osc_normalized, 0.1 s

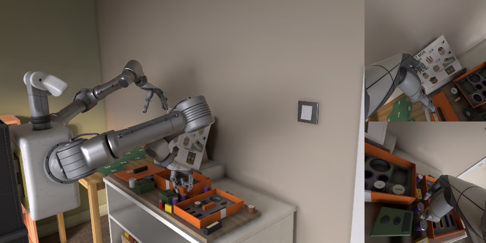R 553 -145 89, 0 0 -100, 90 -45 0, 19, tips 15 26 134, 16 75 135, 7 47 80, -11 43 71. L 648 187 389, 0 0 -100, -100 0 0, 104, tips 9 10 133, 25 -112 135, 6 -113 135, -11 -113 131. Base. Camera -212 -1167 665, 59 78 -21, 79 -61 -4

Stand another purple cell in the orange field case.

[0.002, -0.005, -0.030, 0.000, 0.002, 0.014, 0.64, 0.000, 0.000, 0.000, 0.000, 0.000, 0.000, 0.000, 0.000, 0.000, 0.000, 0.000, 0.000, 0.000, 0.000, 0.000, 0.000, 0.000, 0.000, -1.00, 0.000, 0.000, 0.000, 0.000, 0.000, 0.000, 0.000, 0.000, 0.000, 0.000, 0.000, 0.000, 0.000, 0.000, 0.000]
